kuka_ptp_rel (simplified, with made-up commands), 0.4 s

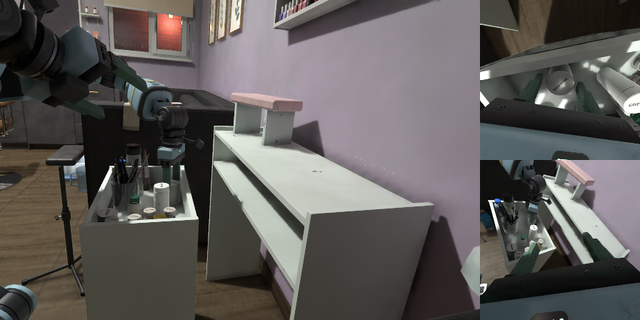R joints 98 19 -52 127 -124 69 -14, 449 87 960, 33 84 -44, 83 -3 55, 85. L joints -45 100 57 111 -97 68 28, 427 453 669, 0 0 -100, -7 -100 0, 65. Torso joints 264. Camera 693 -382 1010, -6 96 -28, 99 8 8

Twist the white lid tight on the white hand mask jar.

L: PTP_REL {A1 3.93, A2 -1.55, A3 1.31, A4 1.46, A5 2.30, A6 5.19, A7 -0.88}
